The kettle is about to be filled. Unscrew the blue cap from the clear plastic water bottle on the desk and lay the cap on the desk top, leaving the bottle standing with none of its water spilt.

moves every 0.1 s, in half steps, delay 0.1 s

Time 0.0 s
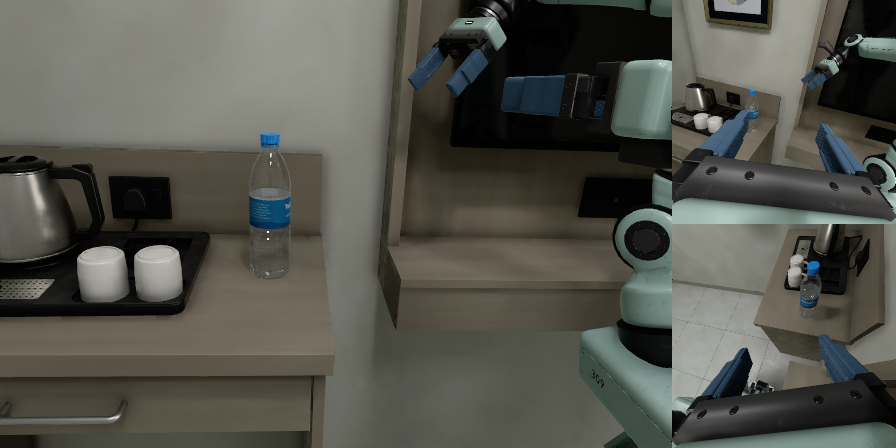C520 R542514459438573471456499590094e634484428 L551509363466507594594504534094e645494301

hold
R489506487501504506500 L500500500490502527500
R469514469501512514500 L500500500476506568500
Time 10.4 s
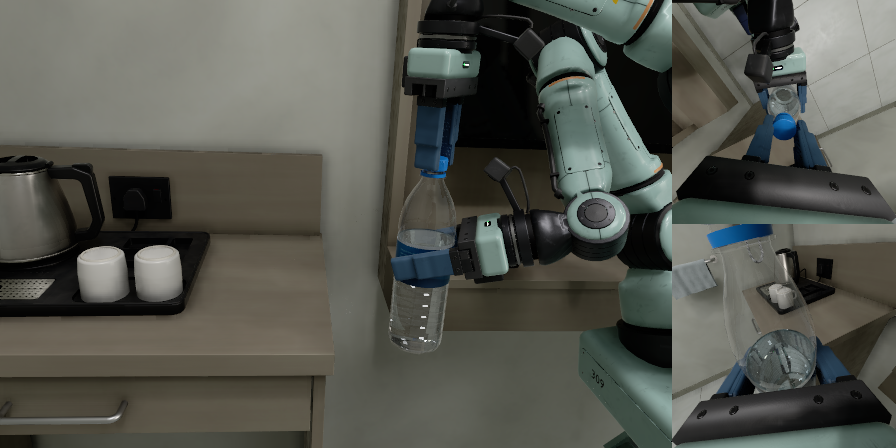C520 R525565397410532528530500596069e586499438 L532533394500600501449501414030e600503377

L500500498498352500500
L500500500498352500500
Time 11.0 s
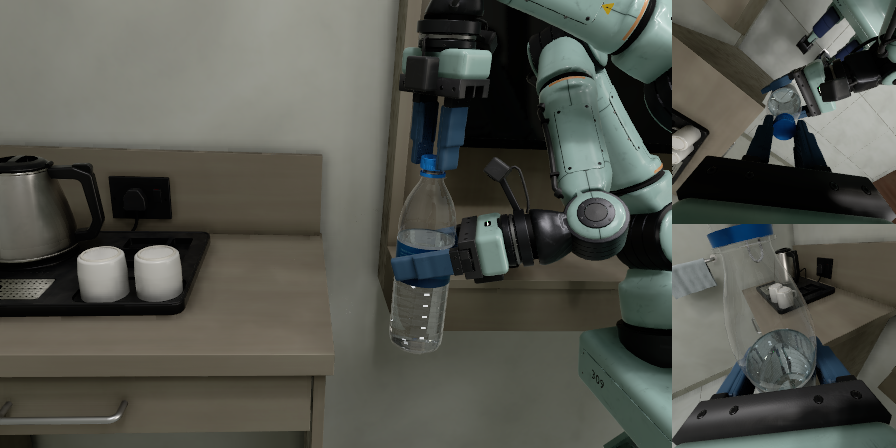C520 R525565397410533528530500596069e586499438 L532533394500600501565500424030e599506381

L502500498498352500500
L502500500498352500500e500500500
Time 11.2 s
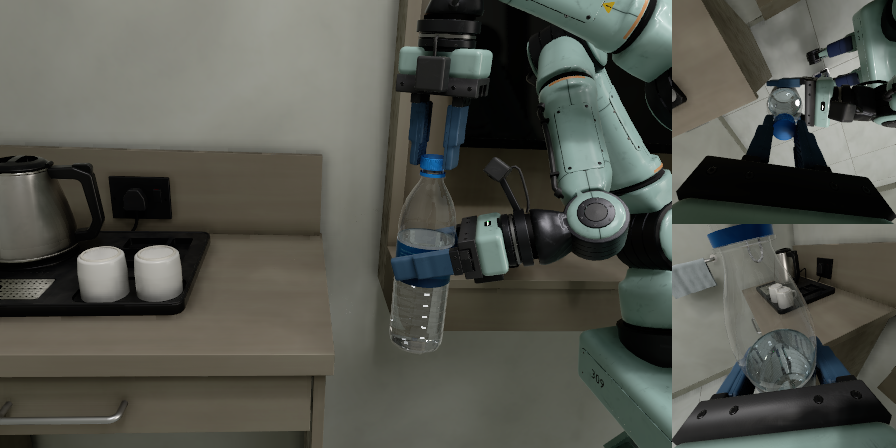C520 R525565397410533528530499596069e586498438 L532533394500600501590500457030e599505381

L500500500500352498500
L500500500500352498500e498498498
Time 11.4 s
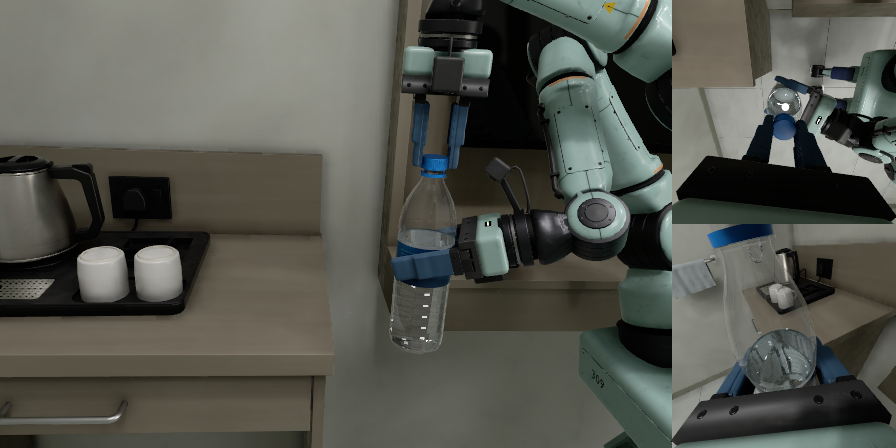C520 R525565397410533528530499596069e586499438 L532533394500600500600500497030e599505381

L500500500500352500500
L500500500500352500500
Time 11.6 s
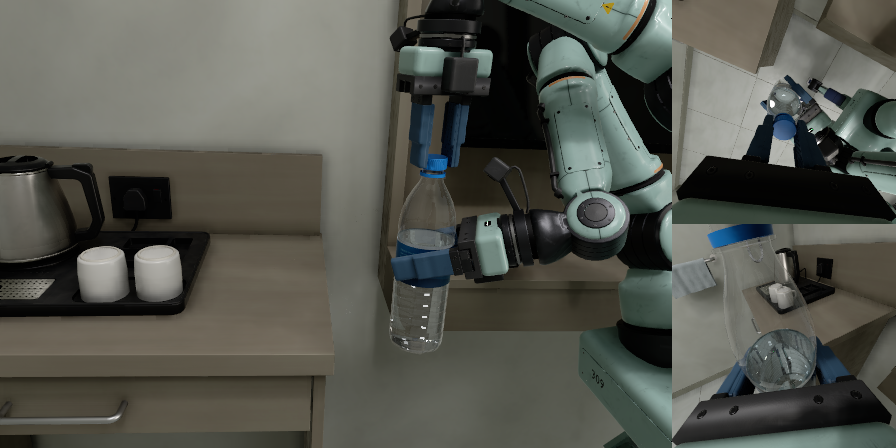C520 R525565397410533528530499596069e586498438 L532533394500600500593500538030e599505381

L500500500500378500500
L500500500500422500500
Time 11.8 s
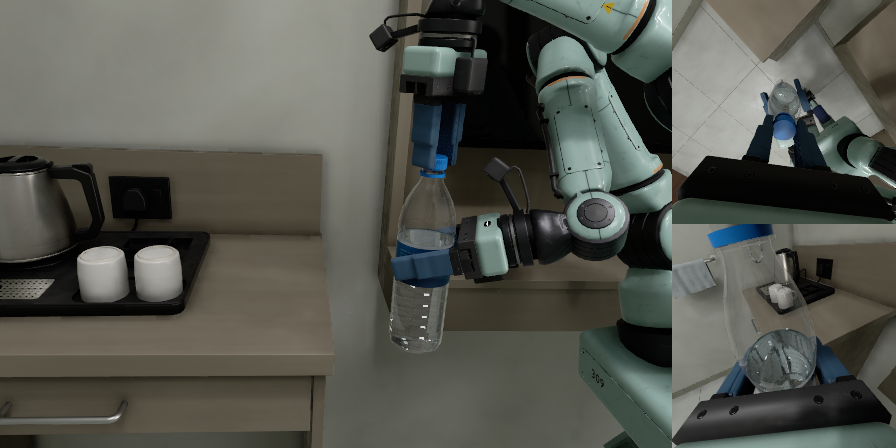C520 R525565397410533528530499596069e586498438 L532533394500600500569500572030e599505382

hold
hold
